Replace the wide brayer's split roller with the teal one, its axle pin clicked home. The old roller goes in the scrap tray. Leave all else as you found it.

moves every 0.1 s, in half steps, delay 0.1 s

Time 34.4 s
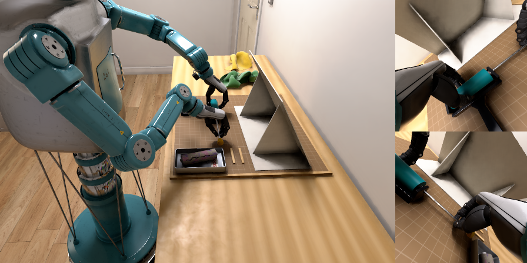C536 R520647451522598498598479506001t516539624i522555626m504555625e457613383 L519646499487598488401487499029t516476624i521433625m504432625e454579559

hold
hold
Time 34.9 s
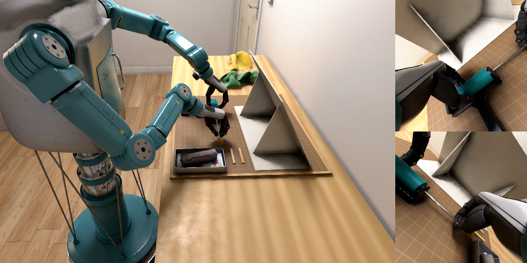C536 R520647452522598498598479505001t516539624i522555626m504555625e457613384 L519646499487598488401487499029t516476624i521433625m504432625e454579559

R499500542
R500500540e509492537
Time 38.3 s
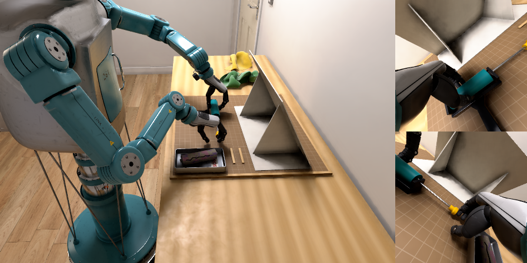C536 R514648445520598508598479502028t515526625i521569626m504568626e451615374 L519646499487598489401487499029t515476624i521434625m503433625e454579559

R498500551i500499500
R497498560i501499500e512496548
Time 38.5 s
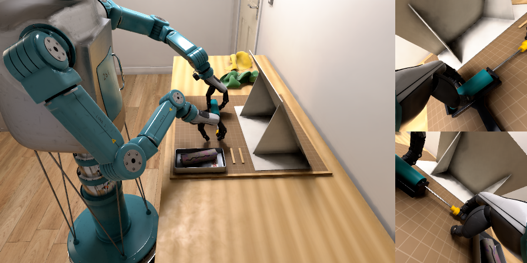C536 R514649449521598507598479501028t515526625i520569626m504568626e451616378 L519646499487599489401487499028t515476624i521434625m503433625e454579559

R498498565i502500499e515494550 L498506496
R495498571i502500499 Lt505470490
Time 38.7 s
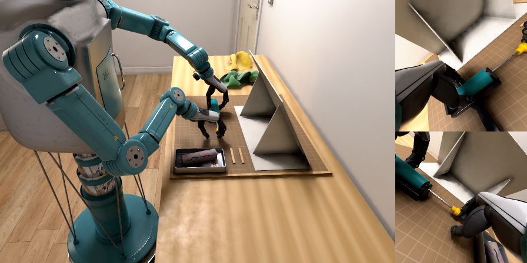C536 R514649453521598507598479500028t515525625i519568626m504568626e452616382 L520646500487599490401487498028t513476624i520433625m503432625e454579559

R495498571
R496498572i503500500
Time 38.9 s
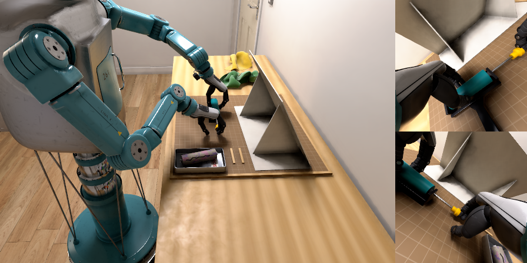C536 R514649457521598506598479500028t515525625i519568625m504568626e453615387 L520646500487599490401487498028t513476624i520433625m503432625e454579559

R495496571
R495496563i504501501e518482543
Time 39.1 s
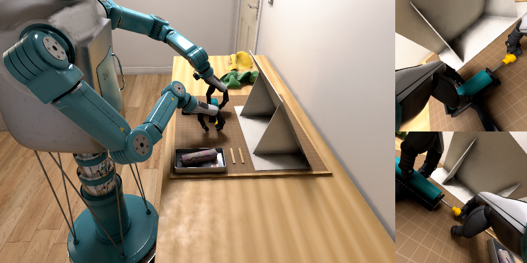C536 R514649465521598506598479500028t515525625i518568624m504568626e454615393 L519646500487599490401487498028t513476624i520433625m503432625e454579559

R496498550i504501501e525478528
R498498532i504500501e518484516
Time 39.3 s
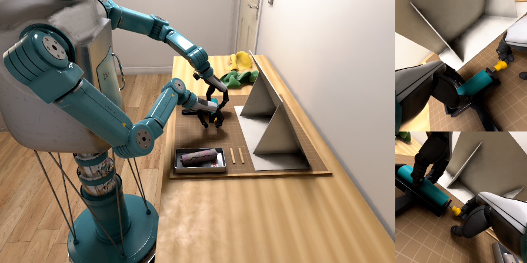C536 R514649470521598507598479500028t515525625i519568625m504568626e455613398 L519646500487599490401487498028t513476624i520433625m503432625e454579559

Ri504500501
Ri505501501
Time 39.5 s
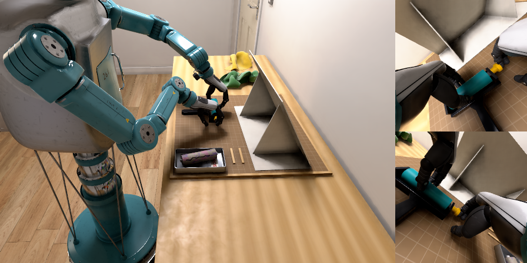C536 R514649472521598506598479500028t515525625i520567625m504568626e457612399 L519646500487599490401487498028t513476624i520433625m503432625e454579559

hold
R496498517 Lt505472491
R495496508 L497506486t505474492i500516495
